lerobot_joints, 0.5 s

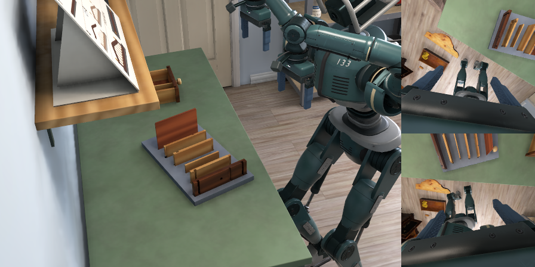R joints 156 38 -111 103 -37 102 -119, 316 -159 438, 0 0 -100, 0 -100 0, 110. L joints 146 33 -113 94 -44 97 -125, 392 146 404, 0 0 -100, 0 -100 0, 110. Torso joints 415. Base. Camera 1286 1233 1281, -38 -72 -58, -86 50 -6
{"right_j1.pos": 155.6, "right_j2.pos": 38.4, "right_j3.pos": -111.2, "right_j4.pos": 103.1, "right_j5.pos": -37.0, "right_j6.pos": 101.9, "right_j7.pos": -119.4, "right_grip.pos": 100, "left_j1.pos": 145.6, "left_j2.pos": 32.6, "left_j3.pos": -113.2, "left_j4.pos": 94.4, "left_j5.pos": -44.5, "left_j6.pos": 97.5, "left_j7.pos": -124.8, "left_grip.pos": 100, "t1.pos": 414.8, "forward.pos": 0.0, "left.pos": 0.0, "turn_left.pos": 0.0}

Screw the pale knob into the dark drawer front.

{"right_j1.pos": 155.9, "right_j2.pos": 38.7, "right_j3.pos": -111.1, "right_j4.pos": 103.5, "right_j5.pos": -36.8, "right_j6.pos": 101.9, "right_j7.pos": -119.2, "right_grip.pos": 100, "left_j1.pos": 145.8, "left_j2.pos": 32.5, "left_j3.pos": -113.1, "left_j4.pos": 94.7, "left_j5.pos": -44.3, "left_j6.pos": 97.5, "left_j7.pos": -124.5, "left_grip.pos": 100, "t1.pos": 414.8, "forward.pos": 83.2, "left.pos": 37.5, "turn_left.pos": 2.9}
